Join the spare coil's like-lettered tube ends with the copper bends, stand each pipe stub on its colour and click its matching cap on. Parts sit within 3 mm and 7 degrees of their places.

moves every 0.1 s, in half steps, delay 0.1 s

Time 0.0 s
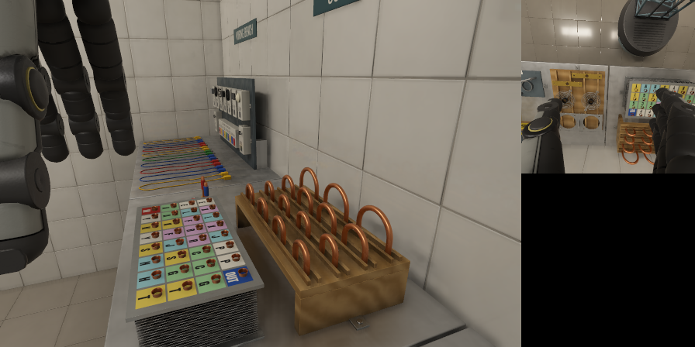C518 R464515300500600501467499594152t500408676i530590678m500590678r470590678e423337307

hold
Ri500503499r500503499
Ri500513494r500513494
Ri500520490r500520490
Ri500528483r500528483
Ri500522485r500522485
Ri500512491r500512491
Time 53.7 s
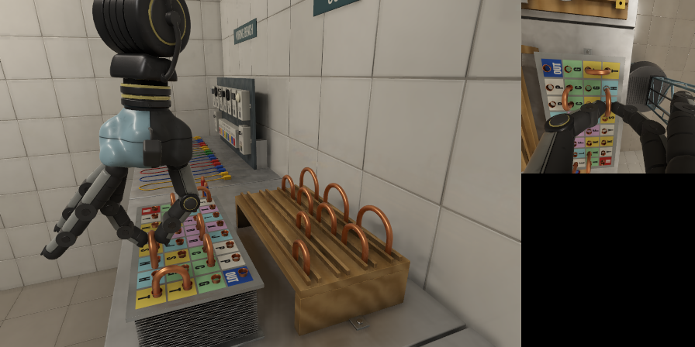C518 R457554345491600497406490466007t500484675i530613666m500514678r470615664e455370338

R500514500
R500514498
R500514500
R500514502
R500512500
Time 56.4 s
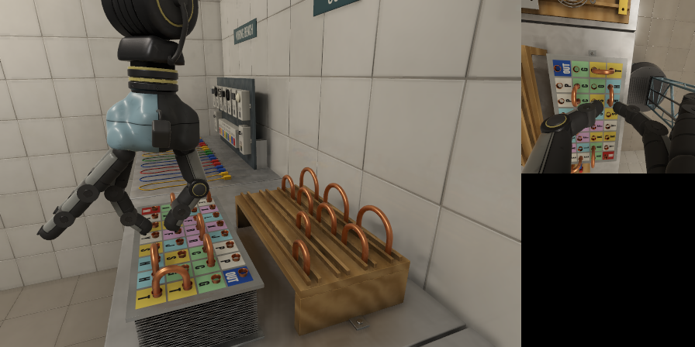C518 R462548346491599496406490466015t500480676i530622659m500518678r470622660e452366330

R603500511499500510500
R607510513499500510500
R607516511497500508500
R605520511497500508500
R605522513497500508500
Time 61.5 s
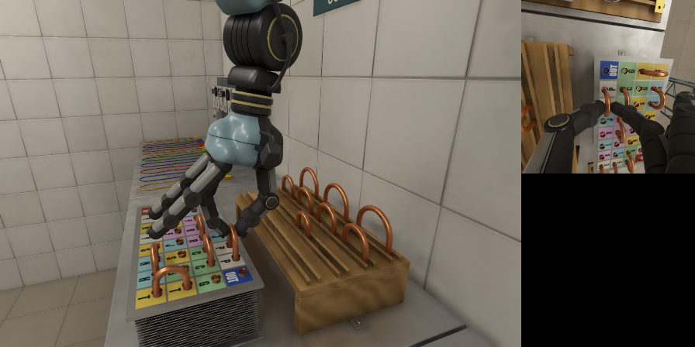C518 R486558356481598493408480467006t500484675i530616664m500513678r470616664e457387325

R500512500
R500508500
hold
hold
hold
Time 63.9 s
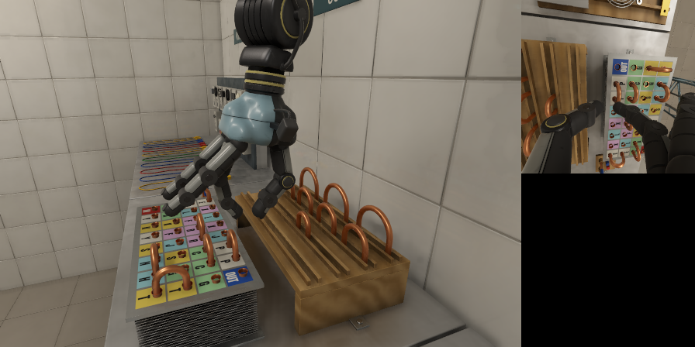C518 R494551361486599495407485467016t500479676i530621660m500518678r470621660e457383326

R586508557505500484500r500503497
R577508549505500486500i500501499
R557512538503500488500
R533518522
R515518509
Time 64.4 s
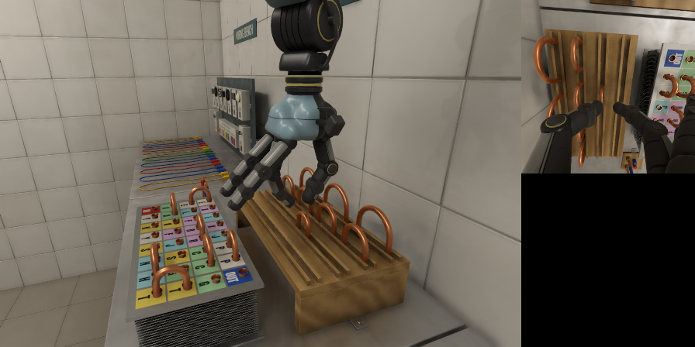C518 R515553375498600499406498466016t500479676i530625657m500518678r470625657e460390334

R504510502
hold
hold
hold
R500512500
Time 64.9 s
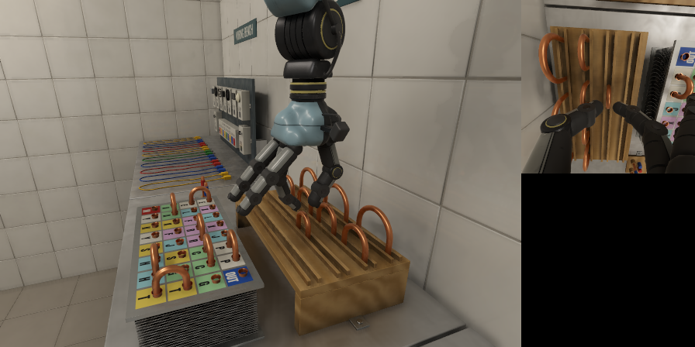C518 R517555376500600500406500466016t500479676i530625657m500518678r470625657e461393336

R500524500502502500500
R500528500
R500524498500500500500
R500518500
R500510500
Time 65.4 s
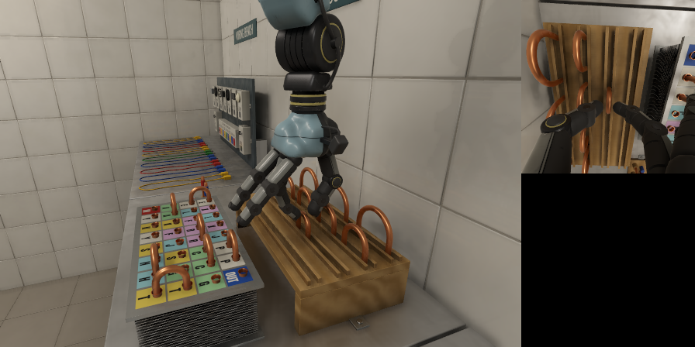C518 R517561376500600500406500467016t500479676i530625657m500518678r470625657e462397336

R500504500
hold
Rt500502500m500498500
Rt500505500m500495500
Rm500495500
Rt500505500m500494500
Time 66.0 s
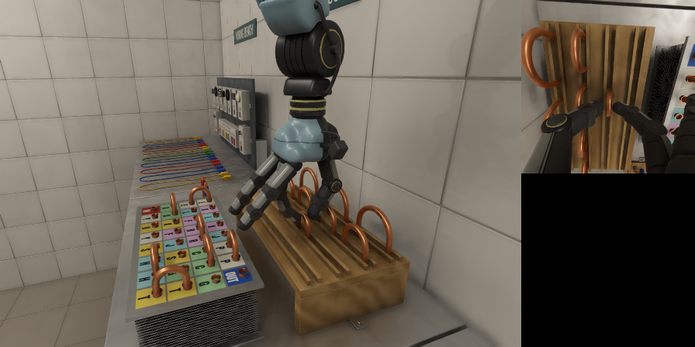C518 R517562376500600500406500467013t500481676i530625657m500517678r470625657e462399336

Rt500505500m500494500
Rt500501500i500499501m500497499r500499501
R500498500t500501499i500496503m500497498r500496504
R498482500i500496504r500494505
R492464501500502500500i500495504
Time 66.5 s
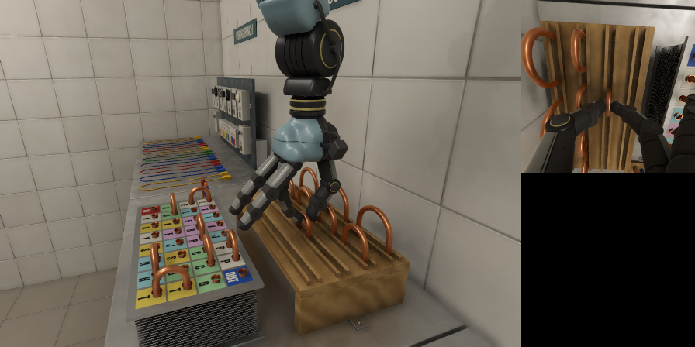C518 R517562376500600500406500467006t500484676i530624658m500514679r470624658e462398336

R474454502500512500500i500495504
R456456503500520500500r500497502
R448466503500528500500i500497502r500497502
R448476503500532500500
R450482501500534500500
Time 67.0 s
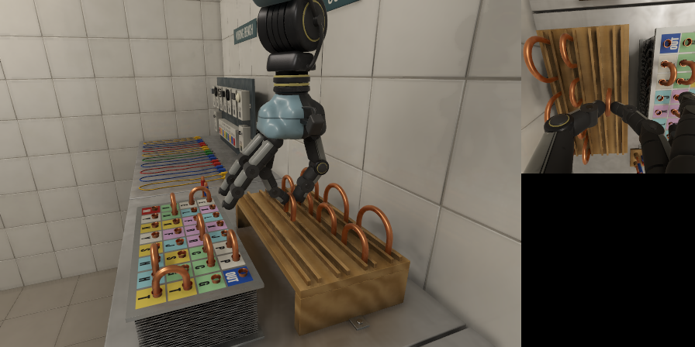C518 R509552377500600500402500480006t500484676i530617663m500513678r470617663e460385339

R452484501500536502500
R450486501500536502500
R450488503500536502500
R448490503500536502500
R448490503500536500500
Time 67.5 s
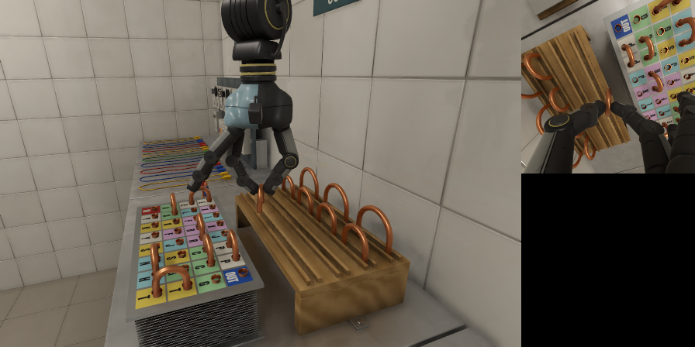C518 R496548377500600500401500514006t500484676i530616664m500513678r470616664e457373347

R450490503500536500500
R450490503500536502500
R448492503500536502500
R448494503500534500500
R448494503500534500500
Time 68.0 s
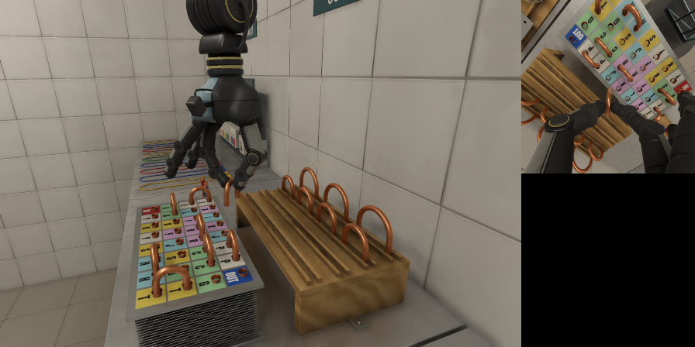C518 R482545378500600500411500546006t500484676i530616664m500513678r470616664e455365359

R448492503500536502500
R448494501500536502500
R448498501500536502500
R448500505500534502500
R448500503500534500500
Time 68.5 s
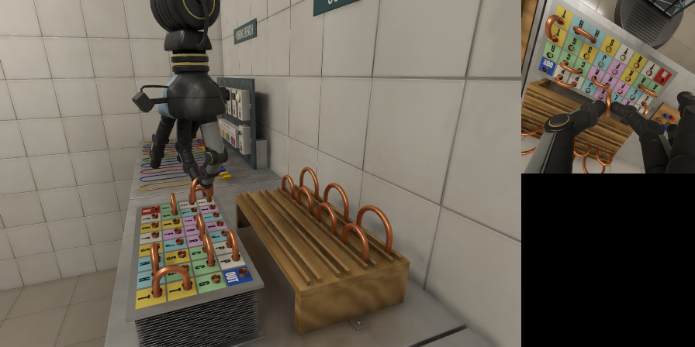C518 R468544378500600501432499573006t500484676i530616664m500513678r470616664e452360371

R448504501500536500500
R448510501500536500500
R448522503500532502500
R450534503500524502500
R468540502500516500500
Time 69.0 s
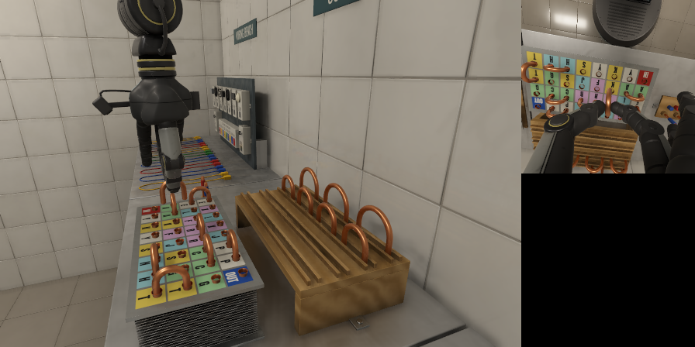C518 R454546379500600501459499591006t500484676i530616664m500513678r470616664e451361380

R486536499
R498522500500502500500
hold
hold
hold
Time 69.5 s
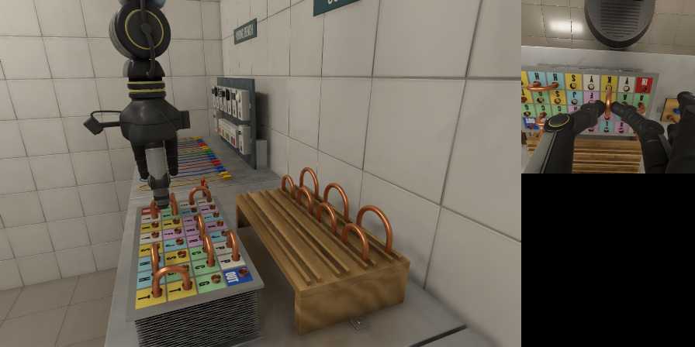C518 R450554379500600501466499594006t500484676i530616664m500513678r470616664e454369384

R498506502494502498500
R498512504488502497500
R498514506
R498512504496500498500
R502512496
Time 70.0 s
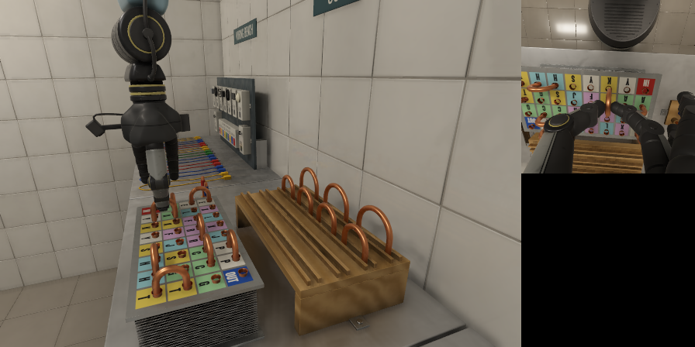C518 R449556380501600496467504594006t500484676i530616664m500513678r470616664e452371394

R502514496
R500514502
R498512502
R498508498
R500504498
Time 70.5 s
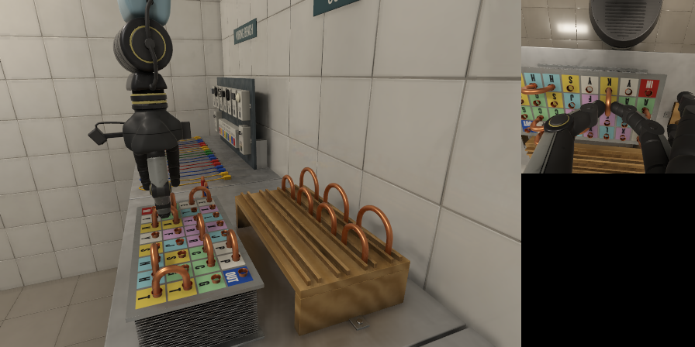C518 R449559380501600495467505594006t500484676i530616664m500513678r470616664e453375396

hold
hold
hold
hold
Rm500499500
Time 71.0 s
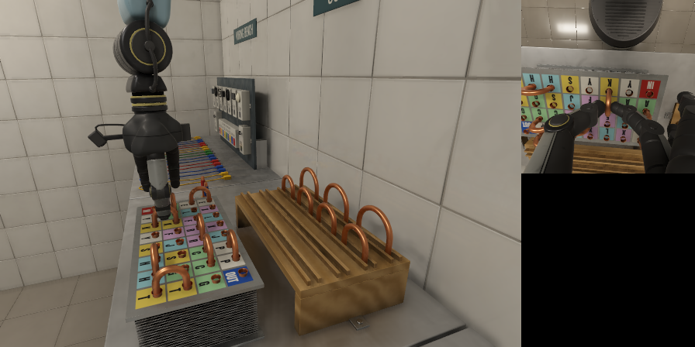C518 R449560379501600495467505594006t500484676i530616664m500513678r470616664e453375396

Rt500500499m500499500
Rt500499500m500501500
hold
Rt500498500m500501499
Rm500502500
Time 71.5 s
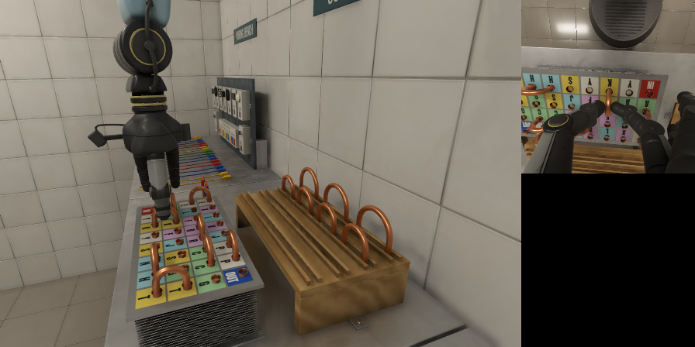C518 R449560379501600495467505594008t500483676i530616664m500514678r470616664e453375396

Rt500496500m500503500
Rt500498500i500503498m500504500r500503498
Rt500498500i500506496r500506496
Ri500506495r500507495
R500488500500502500500i500505496r500505496
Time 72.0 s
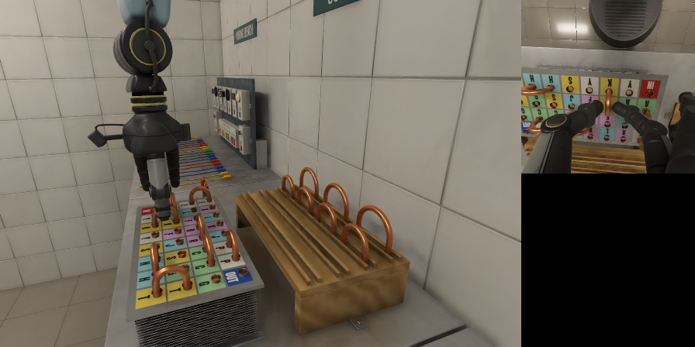C518 R449560379501600495467505594015t500480676i530619662m500518678r470619662e453375396

R502468500
R514454499500508500500i500502498
R534450500502516500500r500501499
R552458501502526500500i500501499
R560470498502532500500i500504496
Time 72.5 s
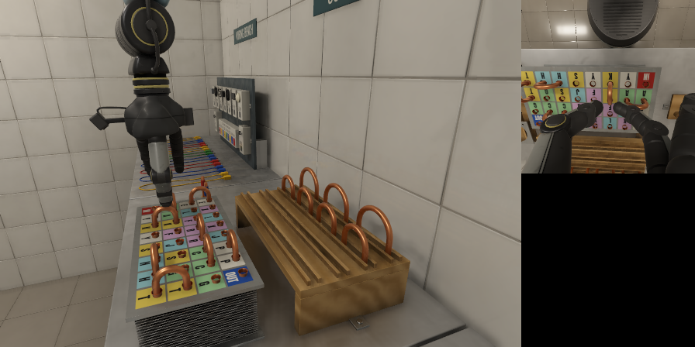C518 R453551380501600495473505596016t500479676i530622659m500519678r470624658e451367392

R558482500502534502500r500502498
R558490500504536500500i500504497
R558494500504536500500
R558496498502536500500i500502498
R558498500502536500500
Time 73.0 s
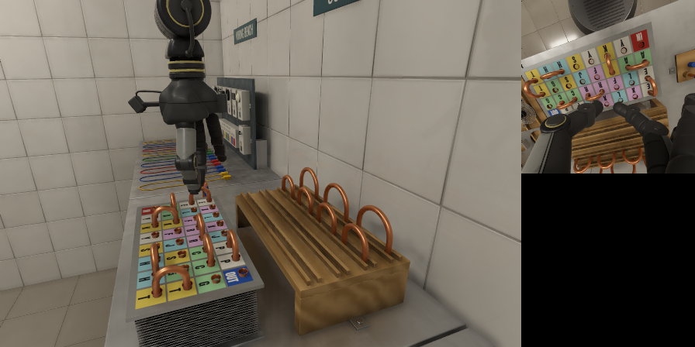C518 R469546380500600497505503600016t500479676i530624657m500519678r470623659e452362380

R558502500504536500500
R558502498504536498500
R558502498502536498500
R558502502502536498500
R558504502502536498500e508518501
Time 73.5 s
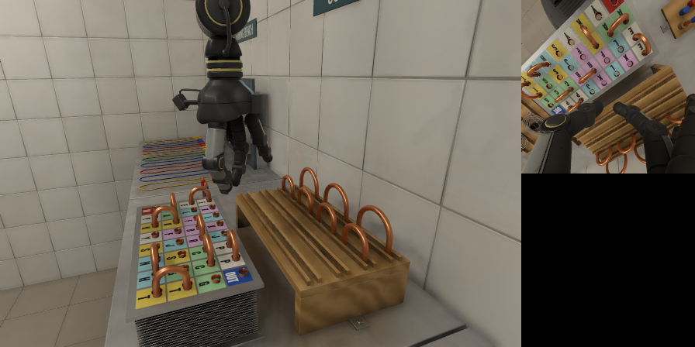C518 R484547380500600500539501592016t500479676i530625657m500519678r470623659e454366375

R558504498502536498500e508520503
R558504498504536498500e508522503
R558504502504536498500e506520506
R556506502502536498500e507524510
R556504500502536498500
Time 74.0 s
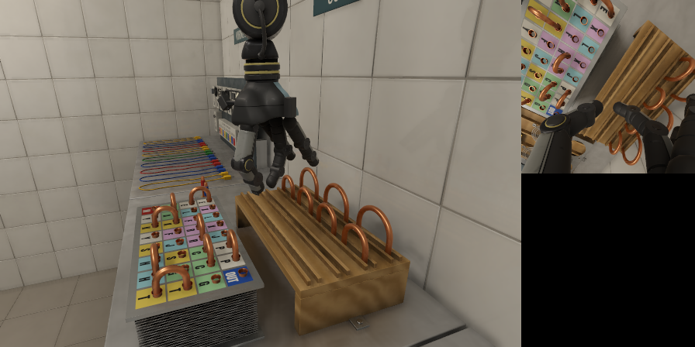C518 R502548380501600502570498571016t500479676i530625657m500519678r470623659e456373377

R558504500502536496500
R558504500502536496500
R558506500500534498500
R562506502500530498500
R566508502502526496500
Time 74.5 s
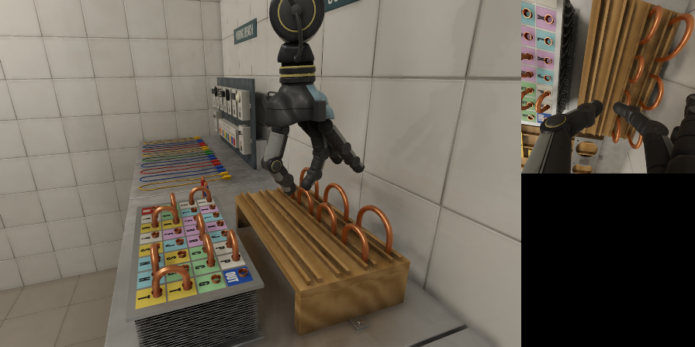C518 R516549380503600502588496547016t500479676i530625657m500519678r470623659e458379380

R556512500502518496500
R534518498500510498500
R516516501
R504508502
hold
